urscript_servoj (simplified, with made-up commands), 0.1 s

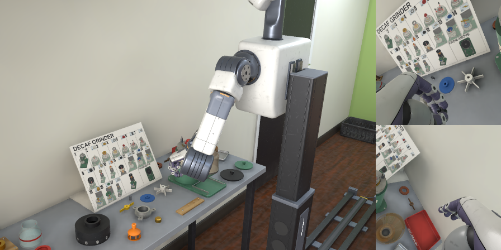R joints 5 53 2 126 62 -79 0, 450 -300 396, 0 0 -100, 87 50 0, 96, tips 15 -12 123, 21 106 124, 4 106 125, -13 107 122, -28 104 102. L joints -3 36 -52 119 -18 -82 83, 343 173 149, 0 1 -100, -93 -37 0, 2, tips 16 -38 124, 24 -54 125, 6 -55 125, -10 -42 57, -22 -41 51. Torso joints 920. Base. Camera -642 1353 961, 58 -73 -36, -77 -63 3
right: servoj([0.0827, 0.9193, 0.0355, 2.1969, 1.0782, -1.3861, 0.0000])
right: rq_move(0)
right: set_thumb([0.015, -0.012, 0.123])
right: set_index([0.021, 0.106, 0.124])
right: set_middle([0.004, 0.106, 0.125])
right: set_ring([-0.013, 0.107, 0.122])
right: set_little([-0.028, 0.104, 0.102])
left: servoj([-0.0558, 0.6331, -0.9149, 2.0835, -0.3226, -1.4345, 1.4505])
left: rq_move(249)
left: set_thumb([0.016, -0.038, 0.124])
left: set_index([0.024, -0.054, 0.125])
left: set_middle([0.006, -0.055, 0.125])
left: set_ring([-0.010, -0.042, 0.057])
left: set_little([-0.022, -0.041, 0.051])
set_torso([0.920])
set_base([0.000, 0.000, 0.0000])

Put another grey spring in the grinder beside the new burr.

right: servoj([0.0805, 0.9190, 0.0368, 2.1957, 1.0783, -1.3839, -0.0020])
left: servoj([0.0548, 0.5071, -0.9395, 2.1093, -0.2946, -1.5678, 1.3231])
left: rq_move(255)
left: set_thumb([0.016, -0.047, 0.121])
left: set_index([0.023, -0.050, 0.123])
left: set_middle([0.006, -0.050, 0.123])
left: set_ring([-0.011, -0.042, 0.056])
left: set_little([-0.021, -0.041, 0.051])
